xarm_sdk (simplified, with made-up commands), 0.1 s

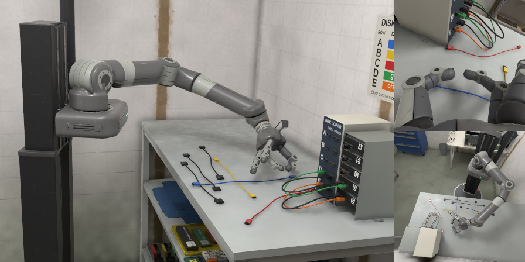R 745 -19 49, 36 -74 -57, -81 -55 20, 17, tips 0 -21 158, 30 125 157, 0 19 160, -30 125 157. Base. Camera 432 -1663 613, 0 97 -26, 100 2 5
arm.set_servo_cartesian([744.8, -19.0, 49.0, 160.8, -52.7, -40.2])
arm.set_gripper_position(94)
arm.move_thumb(0.0, -21.0, 158.2)
arm.move_index(30.3, 124.6, 156.9)
arm.move_middle(0.0, 19.1, 160.1)
arm.move_ring(-30.3, 124.7, 156.8)
base.move(0.0, 0.0, 0.0)

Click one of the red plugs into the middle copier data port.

arm.set_servo_cartesian([747.1, -21.3, 48.4, 161.0, -52.4, -40.4])
arm.set_gripper_position(92)
arm.move_thumb(0.0, -20.9, 158.3)
arm.move_index(30.3, 124.5, 157.0)
arm.move_middle(0.0, 19.2, 160.1)
arm.move_ring(-30.3, 124.6, 157.0)
base.move(0.1, 0.0, 0.0)
